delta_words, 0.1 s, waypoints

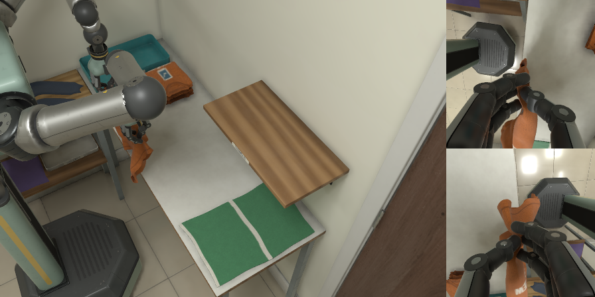R -279 1108 936, -4 100 -3, -85 -5 -52, 0, tips 0 -9 144, 23 -4 144, 0 8 149, -23 -2 145. L -416 1107 1162, -5 100 -4, 84 6 54, 1, tips 0 8 145, 23 3 144, 0 -11 149, -23 -3 146. Base. Camera 2130, 1 78 62, 100 -1 0

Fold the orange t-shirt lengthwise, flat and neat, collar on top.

R right 1 down 19 away 1 tipaway 0t500511495i500500500m500487495r500498499 L right 1 down 19 away 2 tipaway 0 close 1t500487494i500500500m500512496r500504498 B499500500
